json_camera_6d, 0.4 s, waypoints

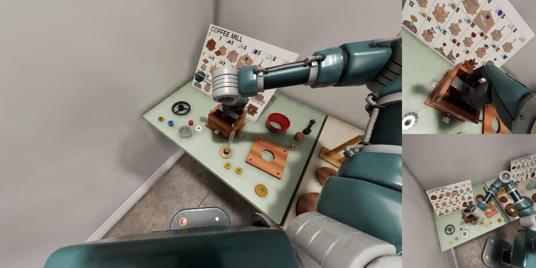R 115 -94 558, -1 54 84, 63 -65 43, 21, tips 16 28 124, 24 65 125, 6 64 125, -10 43 56, -22 41 51. Base. Camera 516, 0 -54 -84
{"arm": {"position": [0.115, -0.094, 0.558], "rotation": [-0.779, -0.532, 0.332, 0.627, -0.652, 0.426], "gripper": 0.021, "thumb": [0.016, 0.028, 0.124], "index": [0.024, 0.065, 0.125], "middle": [0.006, 0.064, 0.125], "ring": [-0.010, 0.043, 0.056], "little": [-0.022, 0.041, 0.051]}, "base": [0.000, 0.000, 0.000]}

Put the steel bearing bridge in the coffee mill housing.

{"arm": {"position": [0.115, -0.086, 0.570], "rotation": [-0.782, -0.525, 0.337, 0.616, -0.734, 0.285], "gripper": 0.006, "thumb": [0.016, 0.045, 0.119], "index": [0.022, 0.057, 0.123], "middle": [0.006, 0.056, 0.122], "ring": [-0.010, 0.043, 0.056], "little": [-0.021, 0.041, 0.052]}, "base": [0.000, 0.000, 0.000]}
